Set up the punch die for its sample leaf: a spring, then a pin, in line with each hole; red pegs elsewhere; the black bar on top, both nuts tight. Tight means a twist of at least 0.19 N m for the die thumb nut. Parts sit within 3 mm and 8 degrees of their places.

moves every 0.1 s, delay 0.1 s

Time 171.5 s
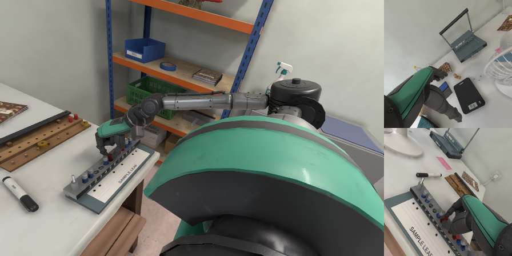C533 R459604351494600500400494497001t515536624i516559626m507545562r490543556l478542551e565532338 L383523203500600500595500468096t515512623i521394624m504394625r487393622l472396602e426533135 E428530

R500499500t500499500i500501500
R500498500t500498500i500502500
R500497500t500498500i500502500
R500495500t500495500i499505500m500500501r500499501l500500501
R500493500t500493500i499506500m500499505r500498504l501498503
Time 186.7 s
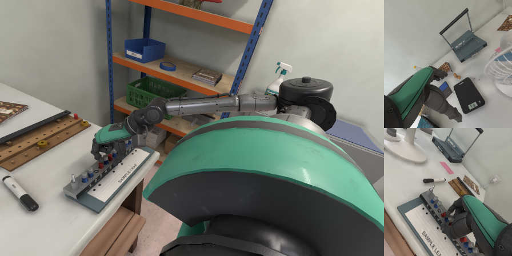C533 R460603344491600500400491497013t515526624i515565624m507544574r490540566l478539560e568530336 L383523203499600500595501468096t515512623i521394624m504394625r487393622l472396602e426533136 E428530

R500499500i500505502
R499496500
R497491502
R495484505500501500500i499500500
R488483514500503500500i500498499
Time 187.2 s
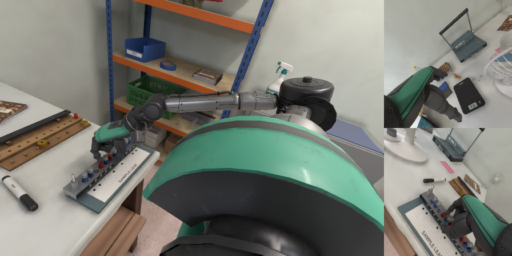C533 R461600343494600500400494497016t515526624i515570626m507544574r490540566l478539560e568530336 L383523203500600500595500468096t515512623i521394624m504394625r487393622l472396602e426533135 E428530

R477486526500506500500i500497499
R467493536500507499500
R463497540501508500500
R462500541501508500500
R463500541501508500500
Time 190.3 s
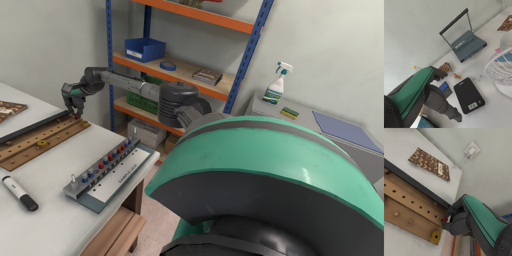C533 R408608400494600502407494536002t515534625i516558626m506544574r490540566l478539560e504550346 L383523203500600500595500468096t515512623i521394624m504394625r487393622l472396602e426533135 E428530

R502478498t501509497i501492496m500500497r500500497
R509469488500497500500t501510497i502491497m500500497r500500497l501500497
R519469475500494500500m500500497r500500497
R528477463500493500500m500500497r500500497l501500498
R533487456499492500500m500500497r500500497l500500498
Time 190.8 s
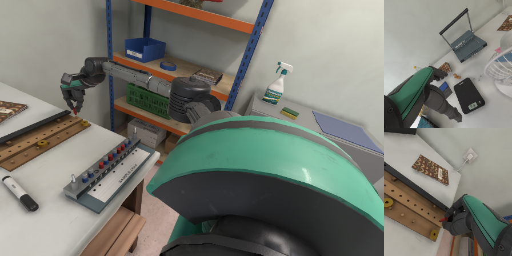C533 R413596394494600503405493531001t515535624i517557626m507544570r490540562l479539556e518545350 L383523203500600500595500468096t515512623i521394624m504394625r487393622l472396602e426533135 E428530

R536495452499492500500
R536497452499491500500m500500497r500501497l500500498
R536499451499491499500
R535499451498491499500m500500497r500501498l500501498
R536500451498492499500
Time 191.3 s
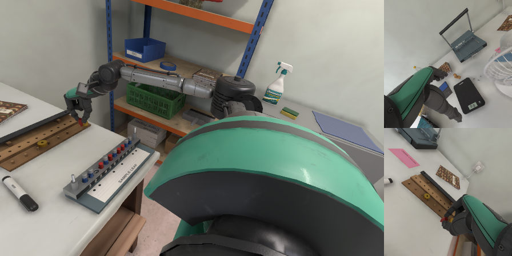C533 R430594371494600502402493518001t515535624i517557626m507544566r490541558l479539553e542539348 L383523203500600500595500468096t515512623i521394624m504394625r487393622l472396602e426533135 E428530

R536500452498492500500m500500497r499501498l500501498
R536501452499492500500e537490486
R535501452499491500500e536492484
R533504454499492500500m500501499r500502499l500501499
R529508460499493499500
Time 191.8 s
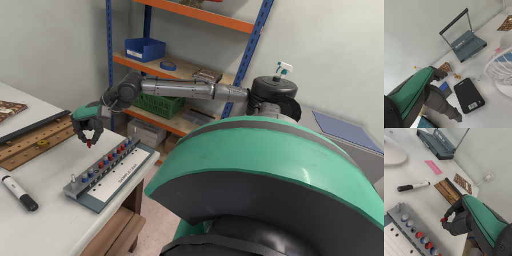C533 R448593347493600501400493504001t515535624i517557626m507544563r490542556l478541551e560533341 L383523203500600500595500468096t515512623i521394624m504394625r487393622l472396602e426533135 E428530

R520513473499495499500
R510516486499496499500
R503513495
R500507499
hold
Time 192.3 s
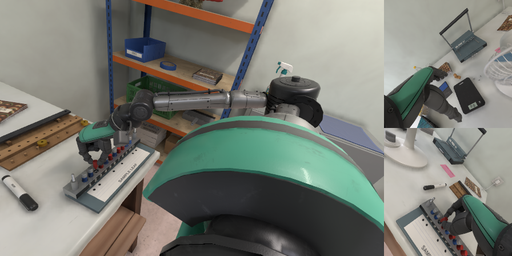C533 R455599338494600500400494497001t515535624i517557626m507545562r490543555l478542550e563531339 L383522203500600500595500468096t515512623i521394624m504394625r487393622l472396602e426532135 E428530

hold
R501500500
Rt502509497
hold
R500500500
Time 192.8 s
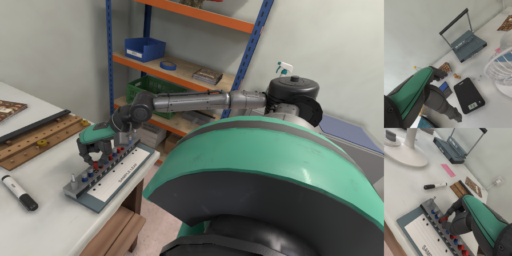C533 R455600338494600500400494497001t516535624i517557626m507545562r490543555l478542550e563531339 L383522203500600500595500468096t515512623i521394624m504394625r487393622l472396602e426532135 E428530

R499502501
R499504501
R500505501
R500504500
R500504500
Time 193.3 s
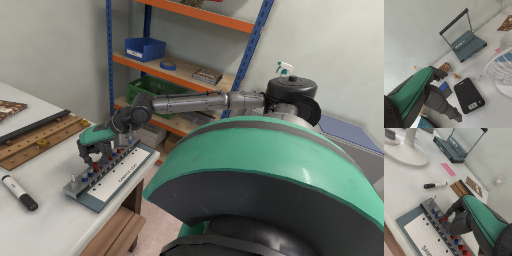C533 R455602338494600500400494497001t516535624i517557626m507545562r490543555l478542550e563531339 L383522203500600500595500468096t515512623i521394624m504394625r487393622l472396602e426532135 E428530

R500504500
R501505500
R501505500
R500505500
R500504500
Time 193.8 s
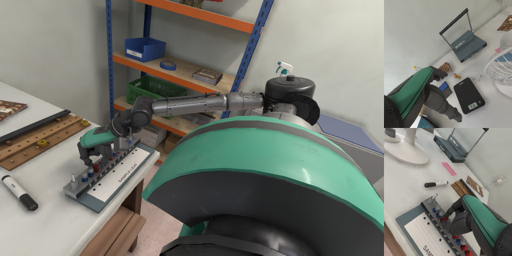C533 R454604338494600500400494497001t516536624i517558626m507545562r490543555l478542550e562532340 L383522203500600500595501468096t515512623i521394624m504394625r487393622l472396602e426533135 E428530

R501499500
hold
hold
hold
hold
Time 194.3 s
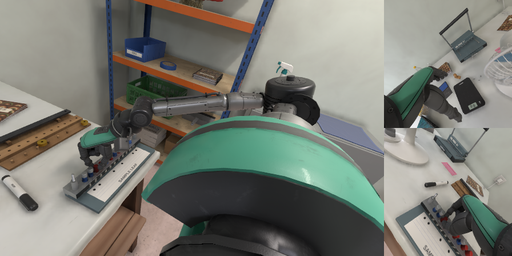C533 R455604338494600500400494497001t516536624i517558626m507545562r490543555l478542550e562531340 L383522203500600500595500468096t515512623i521394624m504394625r487393622l472396602e426532135 E428530

hold
Rt501505499i500495498
Rt500501500i500499500
Rt500499500i500501500
Rt500499500i500502500
R500499500t500498500i500502500
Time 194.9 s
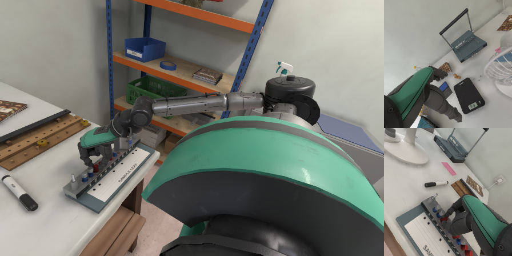C533 R455603338494600500400494497004t516534624i516559626m507545562r490543555l478542550e562531340 L383522203500600500595500468096t515512623i521394624m504394625r487393622l472396602e426532135 E428530

R500498500t500497500i500502500
R500495500t500493500i499507500m500500502r500499502l500499501
R500492500m500497505r500498506l501498505
R500490499m500499505r500499504l501499504
R502490499m500499507r500497504l500500504
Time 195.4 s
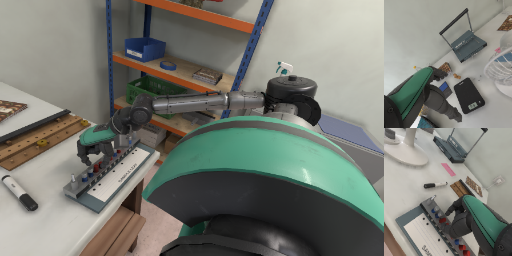C533 R455601338494600500400494497013t515527624i516567626m507543567r490542560l478540554e563531339 L383522203500600500595500468096t515512623i521394624m504394625r487393622l472396602e426532135 E428530

R510493500r500498504l500499504
R518497502m499501504l501499504
R516502502m499500502
R507505501m500500502r500500502
R501508500m500500502l500500501
